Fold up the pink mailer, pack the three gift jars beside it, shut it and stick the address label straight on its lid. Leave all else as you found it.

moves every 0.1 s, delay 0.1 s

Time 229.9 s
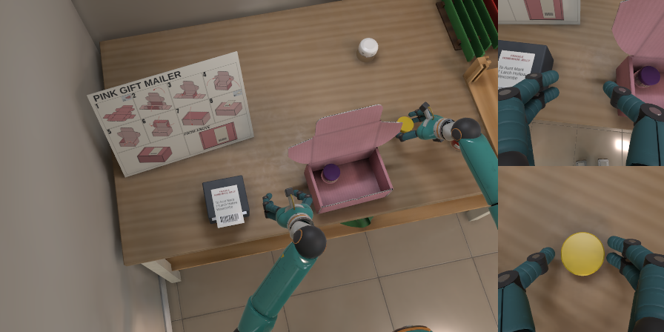C570 R619825400462581545578501563064t500459646i512540647m488540647e663778302 L521793332483575564597500526055t500537646i512465646m488464646e496788241

Rt500505500i500495500m500495500
Rt500505500i500495500m500495500
Rt500505500i500495500m500495500
Rt500505500i500495500m500495500
Rt500505500i500494500m500499500
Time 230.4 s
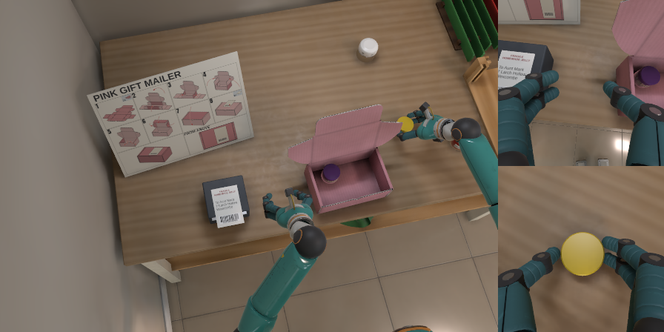C570 R619825400462581545578501563051t500466646i512533647m488534647e663778302 L521793332483575564597500526055t500537646i512465646m488464646e496788241

Rt500505500i500494500
Rt500502499i500498499m500498499
Rt500508498i500494498m500492498
Rt500513496i500490497m500488497
Rt500516495i500488497m500487497
Rt500516496
Ri500488497
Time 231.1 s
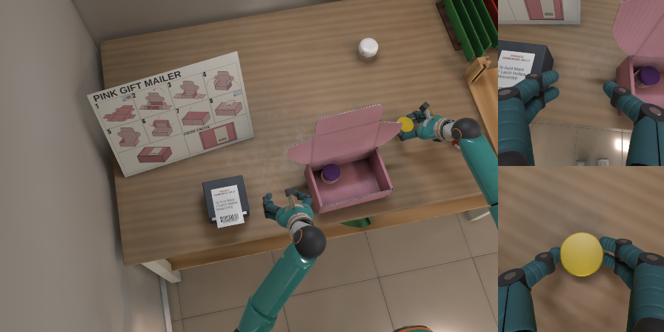C570 R619825400462581545578501563044t500469645i512530646m488532646e663778302 L521793332483575564597500526055t500537646i512465646m488464646e496788241

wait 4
R500499500
hold
hold
R502482498
R504464495
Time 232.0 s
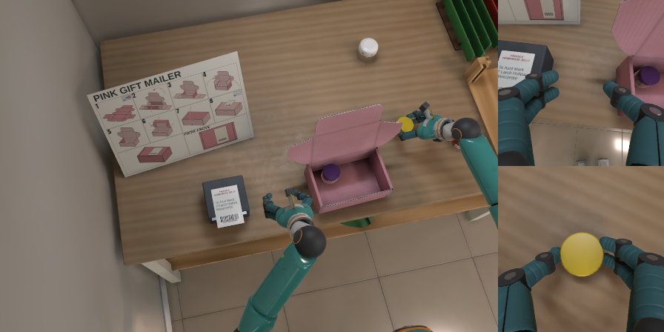C570 R619825400462581545578501563044t500469645i512530646m488532646e663778302 L521793333483575564597500526055t500537646i512465646m488464646e496788241

R507456487
R509460478e530496494
R510464469500503500500e534500489
R508469461500507500500
R502478453500513500500
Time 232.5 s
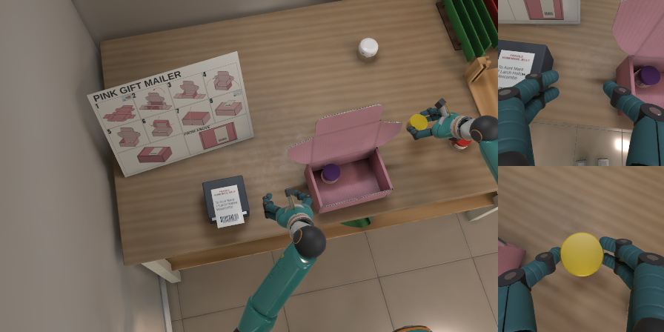C570 R622804391463581546579500562044t500469645i512530646m488532646e676776299 L521793333483575564597500525055t500537646i512465646m488464646e495789241

R493488449499517500500
R477494455499516500500
R462497464499513500500
R453499473499510500500
R450500479500507500500
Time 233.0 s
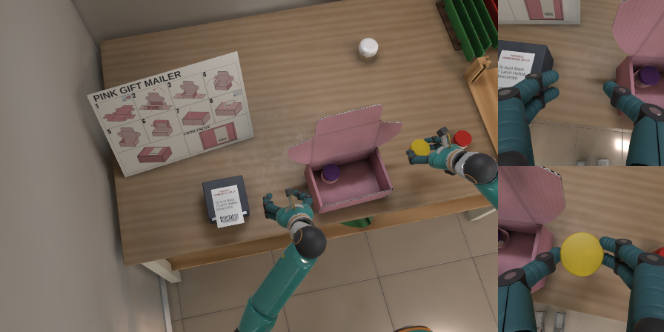C570 R614797367477581554592500539044t500469645i512530646m488532646e680783294 L521793332483575564597500526055t500537646i512465646m488464646e496789241

R448500482500506500500e459503511
R447500482500506500500e456501510
R448500482500506500500e454501507
R452501482499505501500e456501504
R470500489500503501500
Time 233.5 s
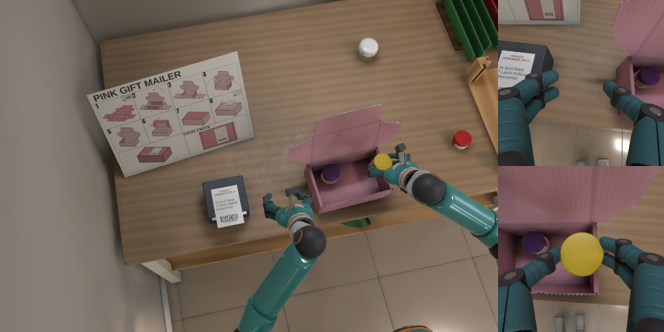C570 R586797357484581557596500527044t500469645i512530646m488532646e657785299 L521793333483575564597500526055t500537646i512465646m488464646e496788241

R490500496500501500500
hold
hold
hold
hold
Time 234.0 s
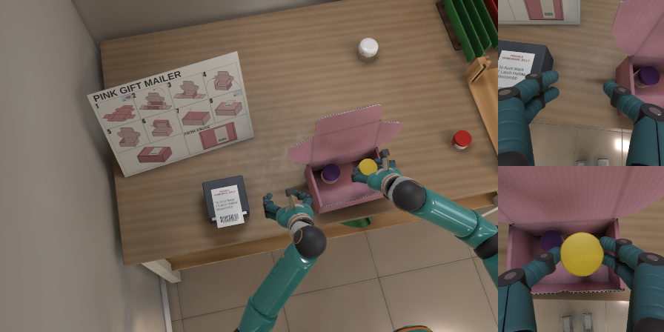C570 R579797354485581557597501525044t500469645i512530646m488532646e649785300 L521793333483575564597500526055t500537646i512465646m488464646e496788241

R498513506
R496526512
R496532514
R496529513
R497527509e500505496
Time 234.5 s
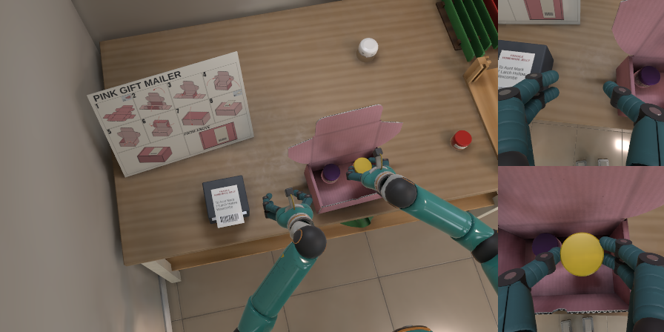C570 R577808359485581556597501525044t500469645i512530646m488532646e649787298 L521793333483575564597500526055t500537646i512465646m488464646e496789241

R498523507
R499520506
R499520504
R499519503
R499517502
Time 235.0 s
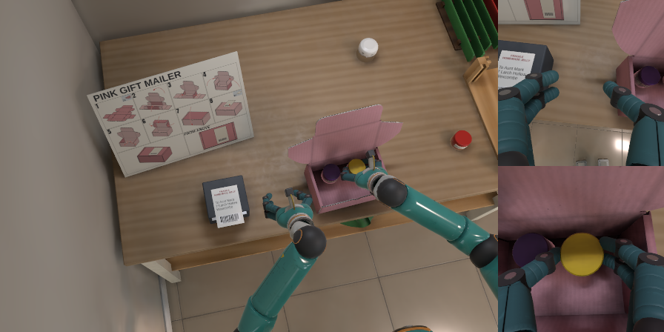C570 R576820363485581557597500525044t500469645i512530646m488532646e649791295 L521793333483575564597500526055t500537646i512465646m488464646e496788241

R499510501
hold
hold
hold
Rt500508498i500494499m500494499
Rt500499500i500499500m500499500
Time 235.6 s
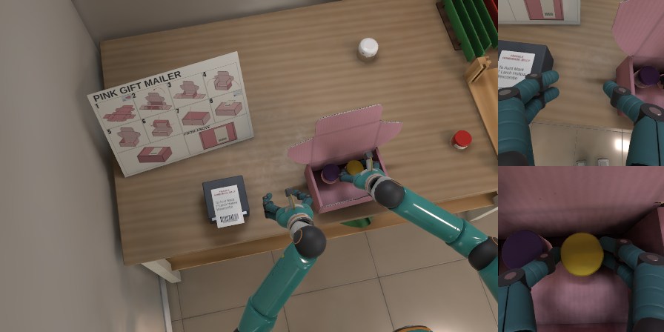C570 R576824363485581557597501525044t500469645i512530646m488532646e648792294 L521793333483575564597500526055t500537646i512465646m488464646e496788241

Rt500498500i500502500m500502500
Rt500498500i500503500m500503500
Rt500498500i500504500m500504500
Rt500498500
Rm500501500
Rt500498500
Ri500501500
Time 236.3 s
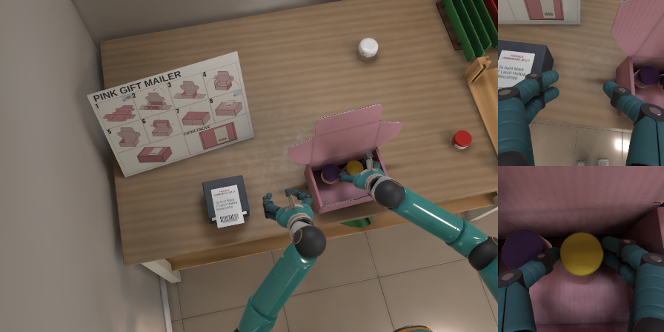C570 R576824363485581557597501525053t500465645i512534646m488536646e648792294 L521793332483575564597500526055t500537646i512465646m488464646e496788241

hold
R500491499
R501474495
R503460491e503488510
R505454486e504485511
R514456485e509488508
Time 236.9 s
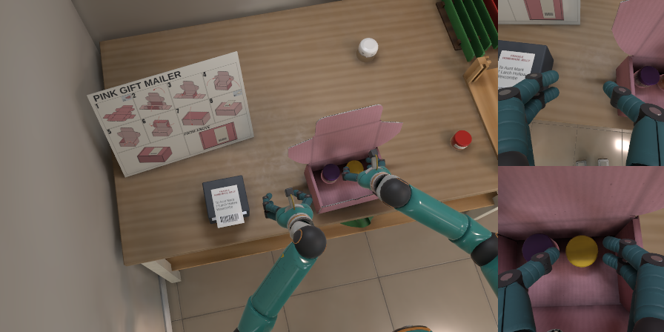C570 R577811360485581557597501525054t500464645i512535646m488536646e649789296 L521793332483575564597500526055t500537646i512465646m488464646e496788241

R528460488501500500500e521492505
R541474493502500500500e534497500
R551485501503500501500e543500494
R556491506504501501500e549501488
R556495506503500501500e549500485
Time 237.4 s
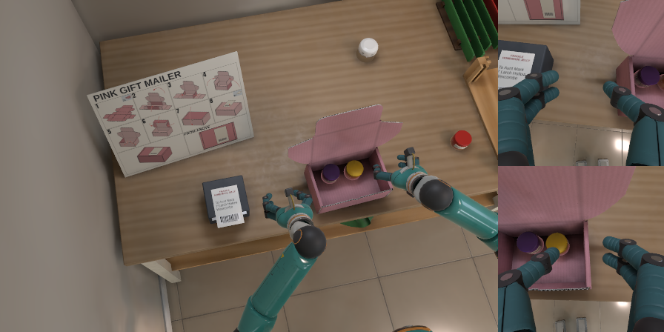C570 R597795357484578560597501525054t500464645i512535646m488536646e663786297 L521793333483575564597500525055t500537646i512465646m488464646e495788241

R555495506503500501500e548498482
R556495506503500500500e547496479
R543495505503500500500e535495483
R520498502
hold
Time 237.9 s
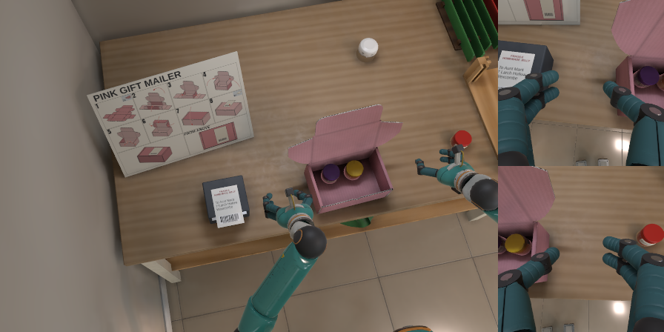C570 R623793359483574565597501525054t500464645i512535646m488536646e688785287 L521793332483575564597500525055t500537646i512465646m488464646e496788241

hold
hold
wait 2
R500501500
hold
hold
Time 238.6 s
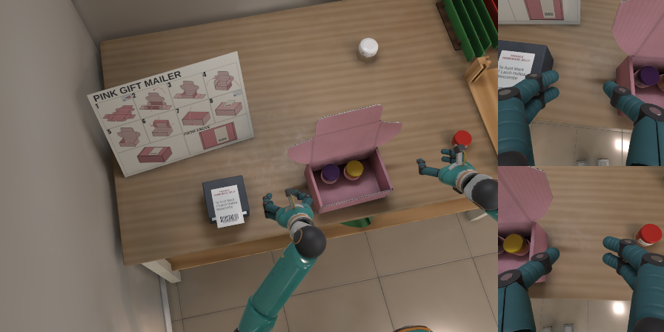C570 R623793359483574565597500525054t500464645i512535646m488536646e688785287 L521793332483575564597500526055t500537646i512465646m488464646e496788241

hold
R521507511495494497500t500492500i500508500m500507500
R541512522490488495500
R549513527489486495500
R549514527489486495500
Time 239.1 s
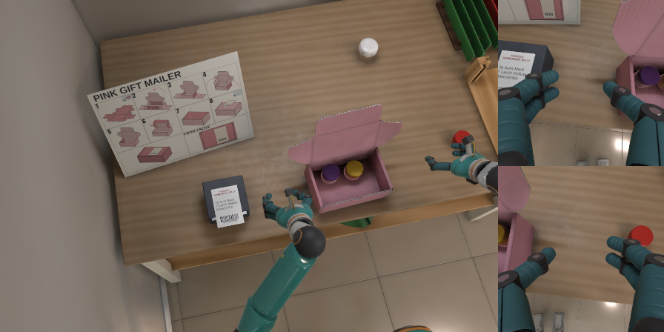C570 R637797366479582553592499538067t500457645i512542646m488541646e695779285 L521793333483575564597500525055t500537646i512465646m488464646e496788241

R548514527489485494500
R548513527489485494500
R547513526489486494500
R544513525490487494500
R528508515494492496500
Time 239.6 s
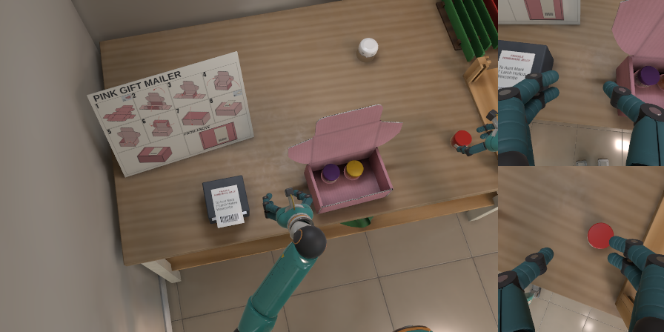C570 R661804379477592531580501559069t500456645i512542646m488542646e696770290 L521793332483575564597500526055t500537646i512465646m488464646e496788241

R511503505
R502501500
hold
R500502501
R498515506
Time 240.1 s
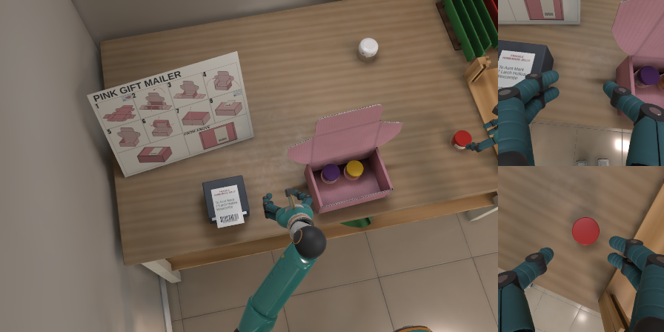C570 R666806381478594526578501563069t500456645i512543646m488542646e693767294 L521793332483575564597500526055t500537646i512465646m488464646e496788241

R496528512
R494532513
R494527511
R494525508
R495522506
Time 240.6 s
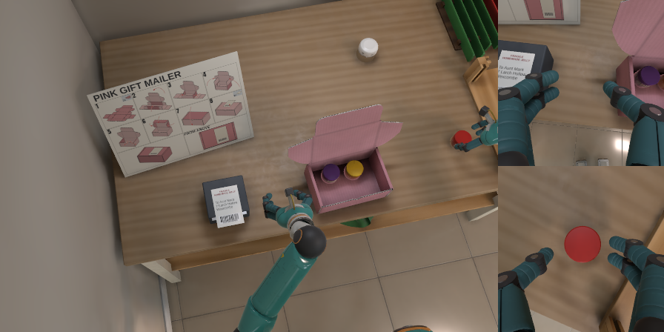C570 R663820386478594526578501563069t500456645i512543646m488542646e686770297 L521793333483575564597500526055t500537646i512465646m488464646e496788241

R497515503
hold
hold
hold
Rt500504500i500496500m500496500
Rt500506500i500495500m500495500
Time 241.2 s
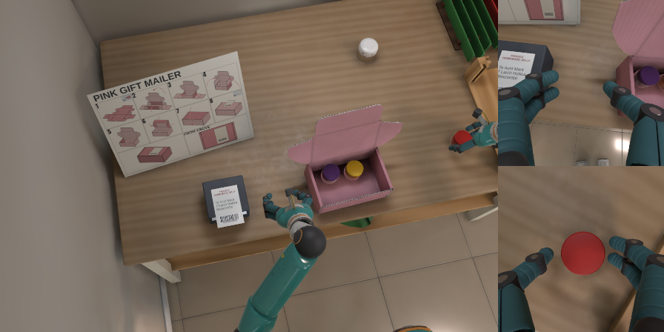C570 R662825387478594526578501563069t500456645i512542646m488542646e683772298 L521793332483575564597500526055t500537646i512465646m488464646e496788241

Ri500495500
Rt500505500i500495500m500495500
Rt500505500i500495500m500495500
Rt500505500i500495500m500495500
Rt500505500i500495500m500495500
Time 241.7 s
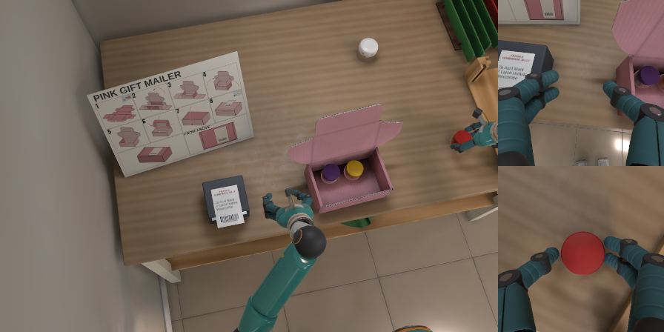C570 R662825387478594526578501563054t500464645i512535646m488535646e683772298 L521793332483575564597500526055t500537646i512465646m488464646e496788241

Rt500505500i500495500m500495500
Rt500504500i500495500
Rt500499500i500495500m500501500
Rt500504499i500497499m500497499
Rt500511498i500493499m500492499
Rt500517496i500489498m500488498
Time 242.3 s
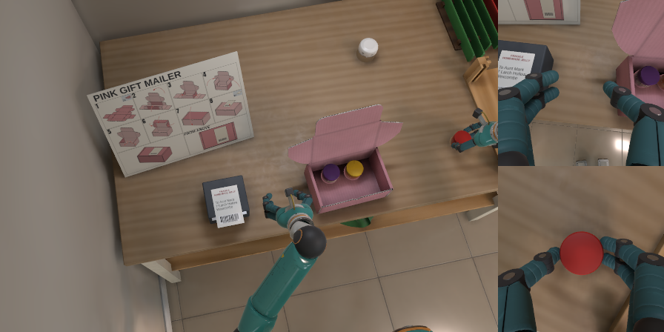C570 R662825387478594526578501563044t500469645i512531647m488531646e683772298 L521793332483575564597500526055t500537646i512465646m488464646e496788241

hold
Rt500516496i500487497m500488498
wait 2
R498481498
R493463495
R481458488500502500500
R468467480500505500500
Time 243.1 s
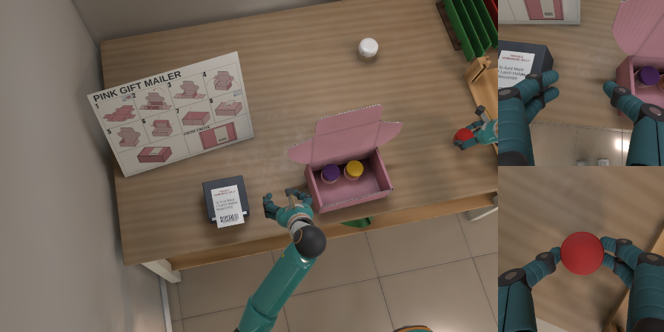C570 R660814386478594527578500563044t500470645i512530647m488531646e686769297 L521792333483575564597500525055t500537646i512465646m488464646e496788241

R458475476500507500500e504503497
R453480474499508500500e498504500
R450483473499508500500e491506503
R449485472500507500500e485507505
R449487473500507501500e480506506
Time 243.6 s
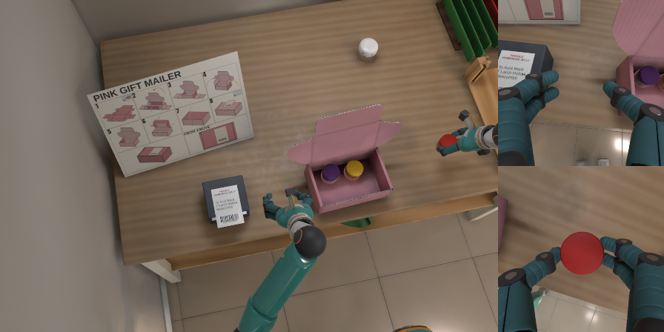C570 R638803374482594529585500553044t500470645i512530647m488531646e686772297 L521793332483575564597500526055t500537646i512465646m488464646e495789241

R449491474499508501500
R447495475499508500500
R447497476500507500500
R446498476500506500500
R447499476500506500500e465499509
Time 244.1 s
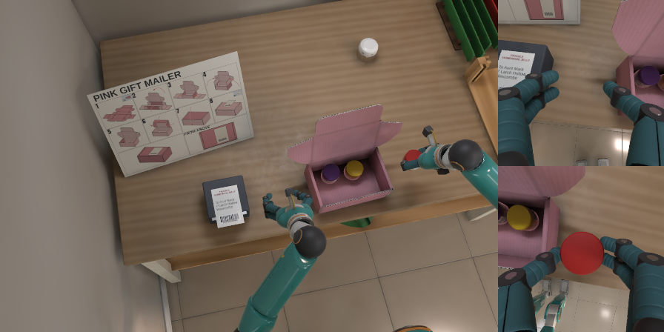C570 R609799361486594531592500540044t500470645i512530647m488531646e671776301 L521793333483575564597500526055t500537646i512465646m488464646e496788241

R446500476500507501500e466494510
R447500476500507501500e461496507
R447500475499507500500e454500503
R450499477500506500500e454499500
R469500486500504500500
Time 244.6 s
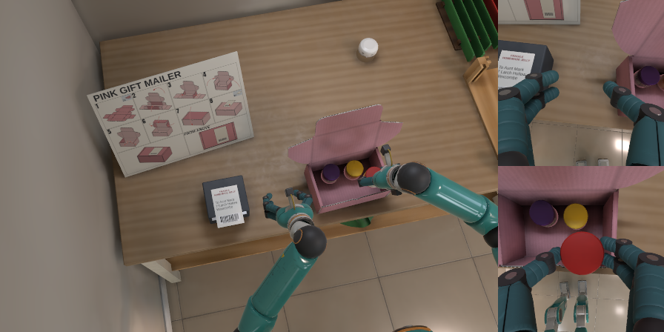C570 R580798348490594532596500528044t500470645i512530647m488531646e649775305 L521793333483575564597500526055t500537646i512465646m488464646e496788241

R490499495
R500500500
hold
R500503501
R498517501
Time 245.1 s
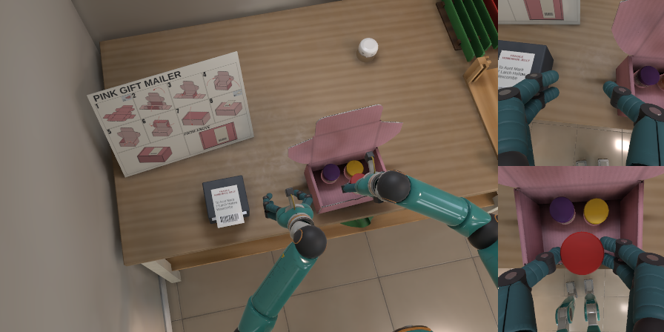C570 R572799344491594533597500525044t500470645i512530647m488531646e642775305 L521793333483575564597500526055t500537646i512465646m488464646e496788241

R497531502
R498536503
R499532504
R499527502
R499524501e503508496
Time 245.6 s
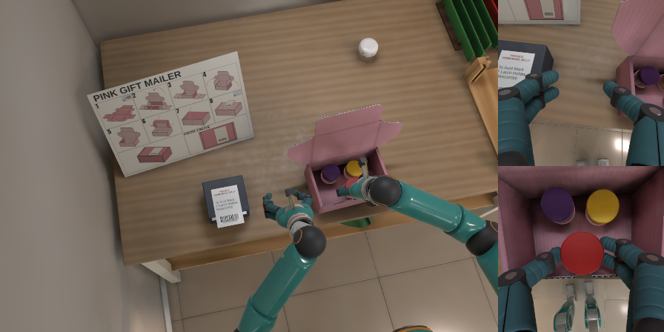C570 R571813346491594533597500525044t500470645i512530647m488531646e643781301 L521793333483575564597500526055t500537646i512465646m488464646e496788241

R499522501e503507496
R500521501e502507496
R500512500
hold
hold
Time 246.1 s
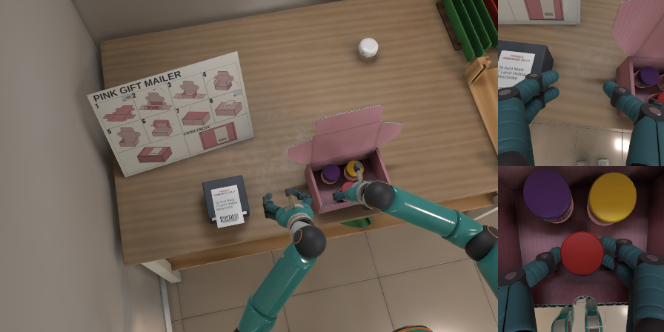C570 R571824346491594533597500525044t500470645i512530647m488531646e643785299 L521793333483575564597500526055t500537646i512465646m488464646e496788241

R500501500t500508498i500494499m500494499
Rt500501500i500499500m500499500
Rt500498500i500502500m500502500
Rt500497500i500503500m500503500
Rt500496500i500504500m500504500
hold
Rm500503500
hold
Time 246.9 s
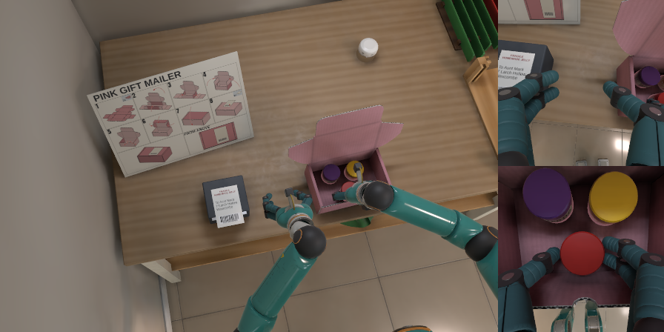C570 R571824346492594533597500525053t500465645i512535647m488535646e643785299 L521793333483575564597500526055t500537646i512465646m488464646e496789241

Rm500502500
Rm500502500
R500491499
R501474499
R502459499
R503453497t500499500m500499500
R513457500503500501500e510484510
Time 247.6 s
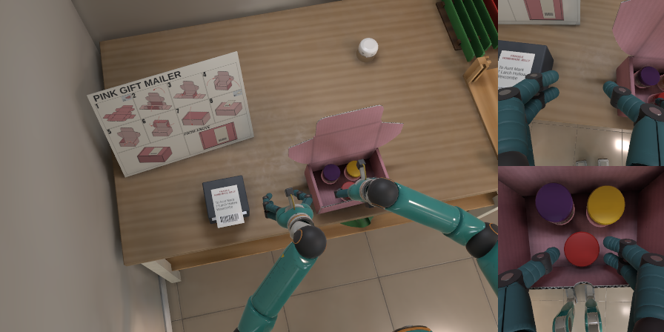C570 R571814346491594533597500525054t500464645i512535647m488537646e643782301 L521793333483575564597500526055t500537646i512465646m488464646e496788241

R530466506508501502500e530491506
R544477510511501503500e545499500
R551485512513500503500e553503494
R552489513513500503500e557503488
R551490513513500503500e557501484
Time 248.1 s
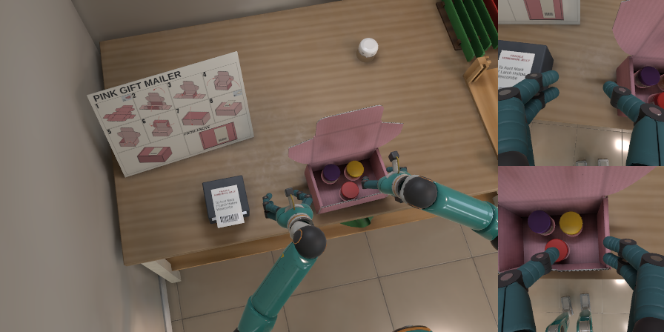C570 R589797349488587547597501524055t500464645i512535647m488536646e661778303 L521793333483575564597500525055t500537646i512465646m488464646e495789241

R552490513514500504500e557499480
R553492513513500503500
R540492510510500502500
R518495505505500501500
R503499501
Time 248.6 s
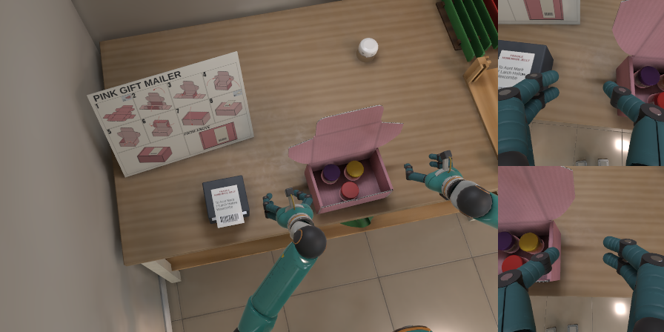C570 R615792356483573566597500524055t500464645i512535647m488536646e689778292 L521793332483575564597500525055t500537646i512465646m488464646e495789241

hold
R500500500500500500500
B503499500
B512496500
B520494500
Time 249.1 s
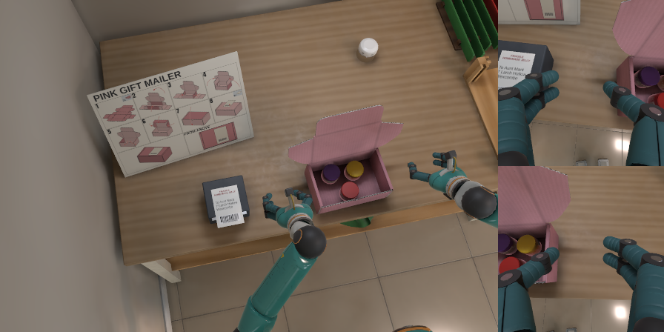C570 R616791356483572567597500524055t500464645i512535647m488536646e690778291 L521792333483575564597500526055t500537646i512465646m488464646e495789242

B519495500
hold
hold
hold
R500499498
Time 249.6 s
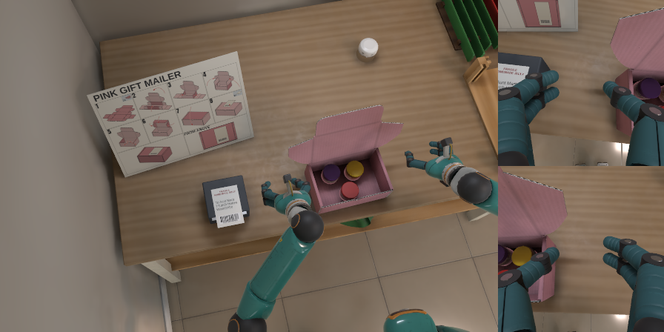C570 R616792364483572567597500524055t500464645i512535647m488536646e689778298 L520793340483575564597500526055t500537646i512465646m488464646e495789249

hold
hold
hold
hold
hold
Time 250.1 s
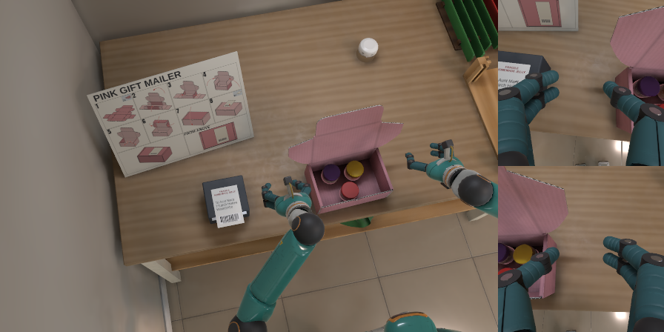C570 R616791363483572567597500524055t500464645i512535647m488536646e689778298 L520793339483575564597500526055t500537646i512465646m488464646e495789248

hold
R499495499504491500500t500506500i500494500m500494500 L502496501504509500500t500494500i500506500m500506500
R499489498508482500500t500512500i500488500m500488500 L503491501508517500500t500488500i500512500m500512500
R500487498510478500500t500512500i500488500m500488500 L503490500510520500500t500488500i500512500
R499487498510478500500t500502500i500498500m500498500 L504490501510521500500t500497500i500502500m500501500
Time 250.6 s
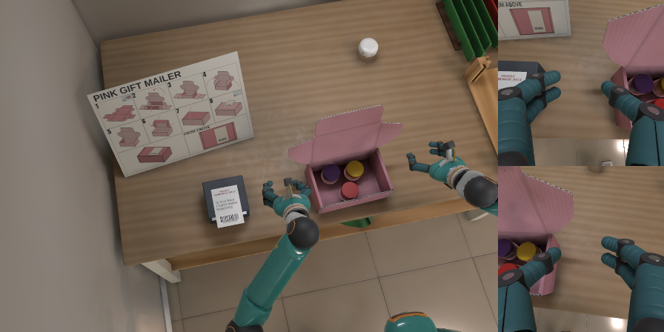C570 R615789363474568568593498537046t500468645i512531647m488532647e694776295 L521791340491571570599499513046t500532646i512469647m488468646e492789245

R498488499510478501500t500510497i500492498m500492498 L504491502510521500500t500490497i500508498m500507498
R498488499509477501500t500502500i500498500m500499500 L504490502510521499500t500498500i500501500m500501500
R499488499509477500500t500511497i500491498m500491498e521481488 L503491502509521499500t500489497i500509498m500509498
R498487500509478500500t500499502i500500501m500499501e518479491 L503491502509520500500t500501501i500500501m500501501
R497487501509478501500t500504499i500496499m500496499 L502495501506512500500t500496499i500503500m500503500
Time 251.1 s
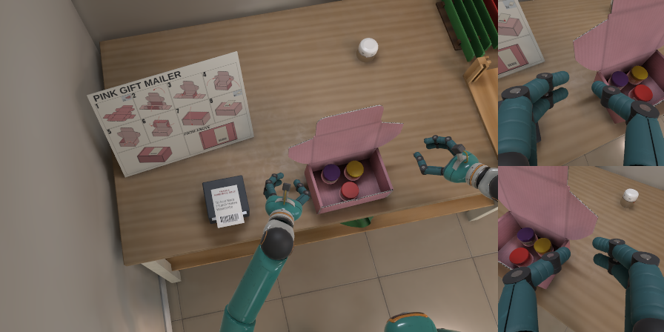C570 R614782362446556563570489571026t500479644i512522646m488523646e706769287 L524785341522557579597499474027t500522645i512478646m488477646e484790236

R496488502508477501500t500496502i500502501m500502501 Lt500504501i500498501m500499501
R496487506507477500500m500501501 Lt500503501
R493485512505477500500
R487484521499478500500
R482485528494480500500i500501500
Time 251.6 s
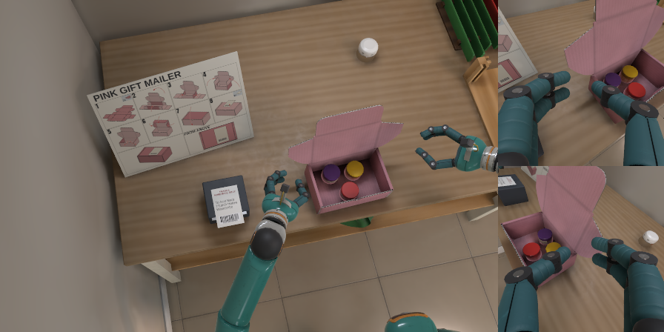C570 R611774365423548542536478591027t500478646i512521647m488522647e708762289 L525784341530553579593500464027t500522645i512479646m488478646e483790234

R479486533490484499500
R479489535487489498500
R482491531488492497500
R486494524491494497500
R489495521492496498500
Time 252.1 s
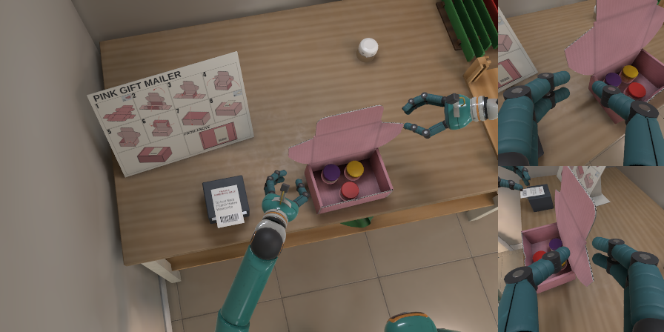C570 R601768381416554510509496599027t500477646i512522647m488522647e681758311 L525784341530553579593500464027t500523645i512478646m488478646e483790234

R490495521492497498500 L500500500500501500500
R492496516494497499500
R496498507
hold
hold
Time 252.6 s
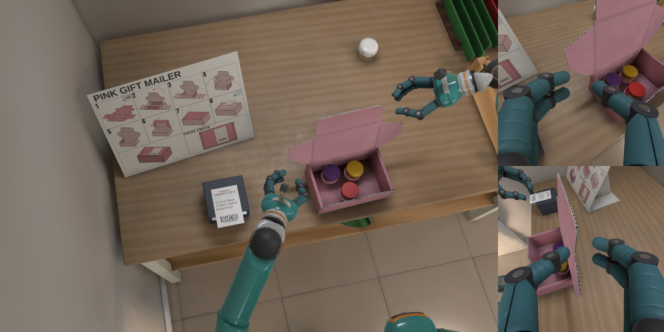C570 R595765389417556497502507600027t500477646i512522647m488522647e661747319 L524784341531553579593500464027t500523645i512478646m488478646e483789234

hold
hold
hold
L499500499
hold
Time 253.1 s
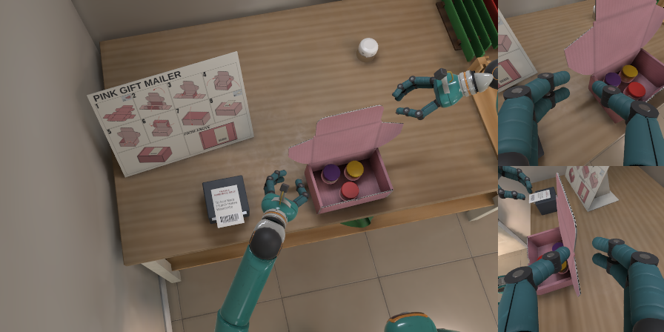C570 R596765389417556498503507600027t500477646i512522647m488522647e662748319 L524784341531553579593500463027t500523645i512478646m488478646e483789234

hold
hold
R491503498
R481505495
R477507494
R478507495499500499500
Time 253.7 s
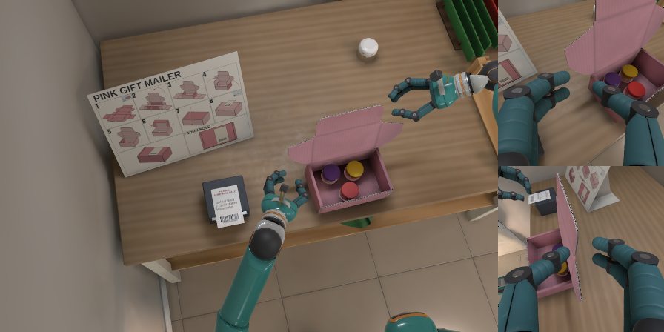C570 R592767388417556498503507600027t500477646i512522647m488522647e661749319 L524784341531553579593500463027t500523645i512478646m488478646e482789234

R478507495
R480505495
R487504496
hold
hold
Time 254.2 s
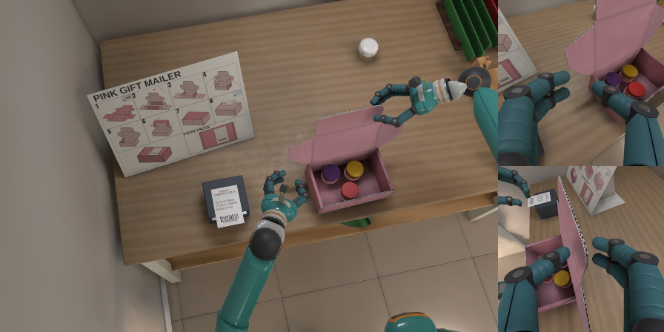C570 R582770385418557498503508600027t500477646i512522647m488522647e657752319 L524784341531553579593500463027t500523645i512478646m488478646e482789234

hold
Rt500506500i500495500m500495500
hold
Ri500495500m500494500
Rt500506500i500495500m500494500
Rt500505500i500495500m500494500
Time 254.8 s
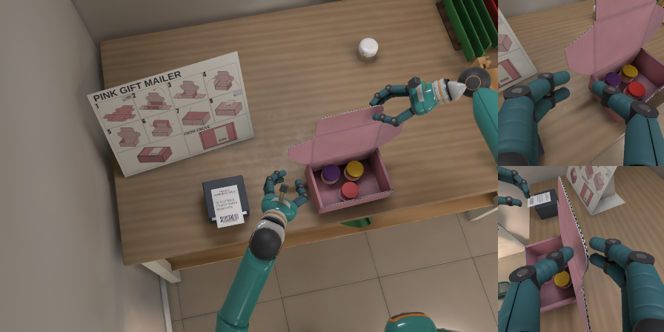C570 R582770385418557498503508600018t500483646i512518647m488518647e657752319 L524784341531553579593500463027t500523645i512478646m488478646e482789234

Rt500505500i500495500m500494500
Rt500506500i500495500m500494500
Rt500505500i500495500m500494500
Rt500506500i500495500m500494500
Rt500501500i500495500m500497500
